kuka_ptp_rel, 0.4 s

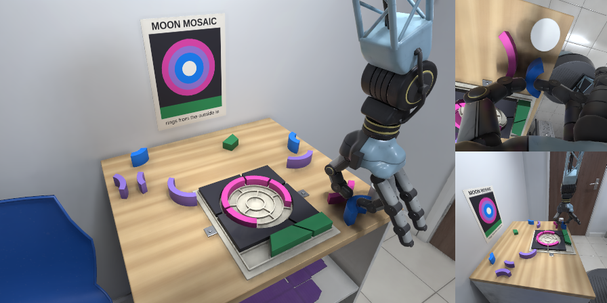R joints -9 46 -38 129 68 29 75, 511 -195 39, 1 1 -100, -94 -35 -1, 12, tips 0 -21 157, 30 121 160, 0 15 160, -30 121 160. Torso joints 530. Base. Camera 161 209 470, 80 -25 -55, -30 -95 -1

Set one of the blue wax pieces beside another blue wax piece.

PTP_REL {A1 -1.63, A2 -1.59, A3 -2.12, A4 0.39, A5 -2.70, A6 1.25, A7 2.33}
GRIP(0.0)
SET_index({index_x 0.0, index_y -9.6, index_z 5.8})
SET_middle({middle_x 0.0, middle_y -1.2, middle_z 0.3})
SET_ring({ring_x 0.0, ring_y -9.0, ring_z 6.7})
